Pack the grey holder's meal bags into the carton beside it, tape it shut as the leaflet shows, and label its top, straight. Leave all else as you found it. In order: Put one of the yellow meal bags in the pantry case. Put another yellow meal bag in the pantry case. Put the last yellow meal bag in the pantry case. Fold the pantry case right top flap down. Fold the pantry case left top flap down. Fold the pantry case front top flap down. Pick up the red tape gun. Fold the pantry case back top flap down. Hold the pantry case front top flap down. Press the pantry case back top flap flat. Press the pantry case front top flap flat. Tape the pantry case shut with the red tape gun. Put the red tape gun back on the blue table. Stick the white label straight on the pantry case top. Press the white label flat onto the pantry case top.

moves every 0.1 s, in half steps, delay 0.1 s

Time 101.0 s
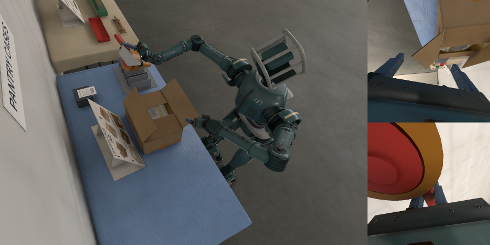C554 R434684503417450477546414520022e542707560 L543746435466566567406475478110e614688349

R510502534540518512500
R508504534541520510500
R508506532543520508500
R508508530543518508500
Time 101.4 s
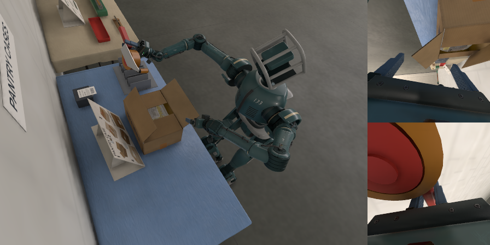C554 R436686511418450472555418485022e546708565 L543746435466566567406475478110e614688349

R507508530541518508500
R504510531542518506500
R504508531544518506500
R504508531544518506500
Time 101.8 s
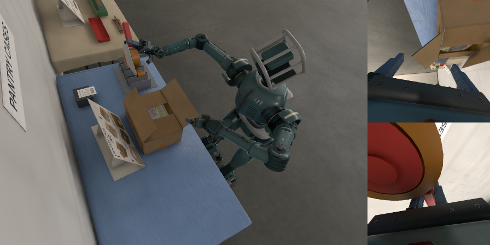C554 R437688518417454468556432452022e550709569 L543746435466566567406475478110e614688349

R504510531544518506500
R503512529544518504500
R503514529544520504500
R503522527540518504500
